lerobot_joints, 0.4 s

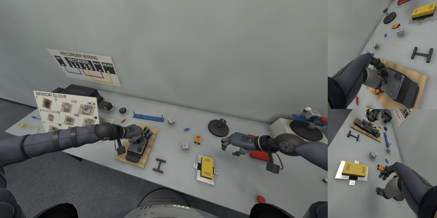R joints 61 97 -93 127 92 -28 -31, 340 -329 144, 0 0 -100, 64 77 0, 30, tips 15 24 125, 24 70 125, 7 70 125, -10 40 66, -21 39 60. L joints 57 61 -89 124 48 -41 21, 410 144 108, 0 0 -100, -61 79 -1, 18, tips 15 -29 124, 23 -62 125, 6 -62 126, -10 -42 56, -22 -41 51. Torso joints 798. Base. Head 0 48. Camera 129 0 688, 67 0 -74, 0 -100 0
{"right_j1.pos": 60.6, "right_j2.pos": 97.4, "right_j3.pos": -93.2, "right_j4.pos": 127.3, "right_j5.pos": 92.1, "right_j6.pos": -28.1, "right_j7.pos": -30.6, "right_grip.pos": 31, "right_thumb_x.pos": 15.3, "right_thumb_y.pos": 24.4, "right_thumb_z.pos": 124.5, "right_index_x.pos": 24.1, "right_index_y.pos": 69.6, "right_index_z.pos": 125.4, "right_middle_x.pos": 6.6, "right_middle_y.pos": 69.6, "right_middle_z.pos": 125.4, "right_ring_x.pos": -9.9, "right_ring_y.pos": 40.3, "right_ring_z.pos": 65.7, "right_little_x.pos": -21.2, "right_little_y.pos": 39.0, "right_little_z.pos": 59.8, "left_j1.pos": 57.3, "left_j2.pos": 60.9, "left_j3.pos": -88.6, "left_j4.pos": 123.8, "left_j5.pos": 48.5, "left_j6.pos": -41.0, "left_j7.pos": 20.6, "left_grip.pos": 19, "left_thumb_x.pos": 14.7, "left_thumb_y.pos": -28.8, "left_thumb_z.pos": 124.2, "left_index_x.pos": 23.3, "left_index_y.pos": -61.6, "left_index_z.pos": 125.5, "left_middle_x.pos": 6.1, "left_middle_y.pos": -61.8, "left_middle_z.pos": 125.5, "left_ring_x.pos": -10.0, "left_ring_y.pos": -42.5, "left_ring_z.pos": 56.1, "left_little_x.pos": -21.6, "left_little_y.pos": -41.4, "left_little_z.pos": 51.2, "t1.pos": 797.9, "forward.pos": 0.0, "left.pos": 0.0, "turn_left.pos": 0.0, "pan.pos": 0.0, "tilt.pos": 47.9}

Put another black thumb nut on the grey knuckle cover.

{"right_j1.pos": 60.6, "right_j2.pos": 97.3, "right_j3.pos": -93.2, "right_j4.pos": 127.2, "right_j5.pos": 92.1, "right_j6.pos": -28.1, "right_j7.pos": -30.6, "right_grip.pos": 32, "right_thumb_x.pos": 15.5, "right_thumb_y.pos": 24.0, "right_thumb_z.pos": 124.6, "right_index_x.pos": 24.1, "right_index_y.pos": 68.8, "right_index_z.pos": 125.4, "right_middle_x.pos": 6.6, "right_middle_y.pos": 69.6, "right_middle_z.pos": 125.4, "right_ring_x.pos": -10.0, "right_ring_y.pos": 40.3, "right_ring_z.pos": 65.3, "right_little_x.pos": -21.5, "right_little_y.pos": 39.7, "right_little_z.pos": 59.0, "left_j1.pos": 54.1, "left_j2.pos": 69.2, "left_j3.pos": -90.1, "left_j4.pos": 122.7, "left_j5.pos": 50.2, "left_j6.pos": -32.9, "left_j7.pos": 14.7, "left_grip.pos": 3, "left_thumb_x.pos": 15.1, "left_thumb_y.pos": -42.3, "left_thumb_z.pos": 120.4, "left_index_x.pos": 22.8, "left_index_y.pos": -56.3, "left_index_z.pos": 123.8, "left_middle_x.pos": 5.8, "left_middle_y.pos": -53.7, "left_middle_z.pos": 122.4, "left_ring_x.pos": -10.3, "left_ring_y.pos": -41.9, "left_ring_z.pos": 56.3, "left_little_x.pos": -21.2, "left_little_y.pos": -41.4, "left_little_z.pos": 51.2, "t1.pos": 798.0, "forward.pos": 0.0, "left.pos": 0.0, "turn_left.pos": 0.0, "pan.pos": 0.0, "tilt.pos": 47.9}
